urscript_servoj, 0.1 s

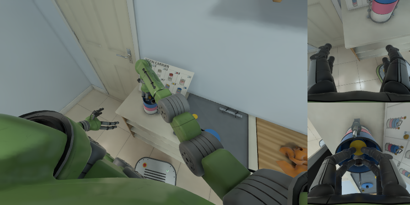R joints -38 51 32 10 40 -125 107, 547 142 147, -6 -13 -99, 89 -45 1, 10, tips 18 -13 145, 18 13 145, -18 15 147, -18 -16 147. L joints 72 -59 77 84 92 -125 42, 328 375 134, 69 -24 -68, -44 -89 -13, 126, tips 18 74 147, 18 -74 147, -18 -74 147, -18 74 147. Torso joints 742. Base. Camera 99 16 757, 55 12 -83, 21 -98 0
servoj([-0.6572, 0.8888, 0.5520, 0.1830, 0.6943, -2.1736, 1.8737]) # right
rq_move(235) # right
set_thumb([0.018, -0.013, 0.145]) # right
set_index([0.018, 0.013, 0.145]) # right
set_middle([-0.018, 0.015, 0.147]) # right
set_ring([-0.018, -0.016, 0.147]) # right
servoj([1.2642, -1.0223, 1.3476, 1.4715, 1.5992, -2.1773, 0.7329]) # left
rq_move(0) # left
set_thumb([0.018, 0.074, 0.147]) # left
set_index([0.018, -0.074, 0.147]) # left
set_middle([-0.018, -0.074, 0.147]) # left
set_ring([-0.018, 0.074, 0.147]) # left
set_torso([0.742])
set_base([0.000, 0.000, 0.0000])

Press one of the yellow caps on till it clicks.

servoj([-0.6576, 0.9160, 0.4762, 0.1893, 0.6683, -2.1354, 1.8545]) # right
rq_move(212) # right
set_thumb([0.018, -0.019, 0.147]) # right
set_index([0.018, 0.018, 0.147]) # right
set_middle([-0.018, 0.016, 0.147]) # right
servoj([1.2569, -1.0161, 1.3479, 1.4672, 1.5946, -2.1731, 0.7377]) # left
set_torso([0.741])
set_base([0.000, 0.000, 0.0003])
